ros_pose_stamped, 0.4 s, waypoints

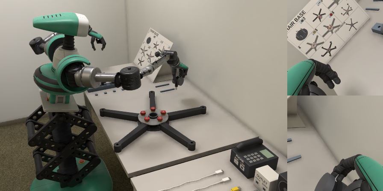R 671 -176 142, 2 3 -100, 88 47 3, 41, tips 14 21 124, 24 76 125, 6 77 125, -10 43 56, -22 42 51. L 354 462 183, 0 1 -100, -97 25 0, 38, tips 15 -20 124, 24 -74 126, 6 -73 126, -10 -40 66, -22 -39 60. Base. Camera -142 -1744 954, 31 83 -46, 93 -37 -3
right_pose: {position: {x: 0.6712, y: -0.1763, z: 0.1419}, orientation: {x: -0.515, y: -0.857, z: -0.019, w: 0.001}}
right_gripper: {position: 0.0409}
right_thumb: {thumb_x: 0.0144, thumb_y: 0.0210, thumb_z: 0.1239}
right_index: {index_x: 0.0235, index_y: 0.0762, index_z: 0.1251}
right_middle: {middle_x: 0.0063, middle_y: 0.0775, middle_z: 0.1253}
right_ring: {ring_x: -0.0104, ring_y: 0.0429, ring_z: 0.0557}
right_little: {little_x: -0.0219, little_y: 0.0417, little_z: 0.0507}
left_pose: {position: {x: 0.3538, y: 0.4621, z: 0.1829}, orientation: {x: -0.612, y: 0.791, z: 0.001, w: 0.004}}
left_gripper: {position: 0.0383}
left_thumb: {thumb_x: 0.0153, thumb_y: -0.0201, thumb_z: 0.1244}
left_index: {index_x: 0.0239, index_y: -0.0737, index_z: 0.1258}
left_middle: {middle_x: 0.0058, middle_y: -0.0731, middle_z: 0.1257}
left_ring: {ring_x: -0.0100, ring_y: -0.0399, ring_z: 0.0657}
left_little: {little_x: -0.0215, little_y: -0.0388, little_z: 0.0600}
base: {forward: 0.0000, left: 0.0000, turn_left: 0.000}

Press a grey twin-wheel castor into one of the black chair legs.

right_pose: {position: {x: 0.7308, y: -0.3168, z: 0.1403}, orientation: {x: -0.677, y: -0.735, z: -0.019, w: -0.002}}
right_gripper: {position: 0.0263}
right_thumb: {thumb_x: 0.0164, thumb_y: 0.0399, thumb_z: 0.1192}
right_index: {index_x: 0.0224, index_y: 0.0668, index_z: 0.1242}
right_middle: {middle_x: 0.0055, middle_y: 0.0675, middle_z: 0.1224}
right_ring: {ring_x: -0.0107, ring_y: 0.0432, ring_z: 0.0553}
right_little: {little_x: -0.0212, little_y: 0.0409, little_z: 0.0513}
left_pose: {position: {x: 0.3537, y: 0.4621, z: 0.1830}, orientation: {x: -0.612, y: 0.791, z: 0.002, w: 0.004}}
left_gripper: {position: 0.0381}
left_thumb: {thumb_x: 0.0159, thumb_y: -0.0195, thumb_z: 0.1244}
left_index: {index_x: 0.0239, index_y: -0.0733, index_z: 0.1258}
left_ring: {ring_x: -0.0101, ring_y: -0.0400, ring_z: 0.0657}
left_little: {little_x: -0.0212, little_y: -0.0387, little_z: 0.0600}
base: {forward: 0.0000, left: 0.0002, turn_left: 0.000}
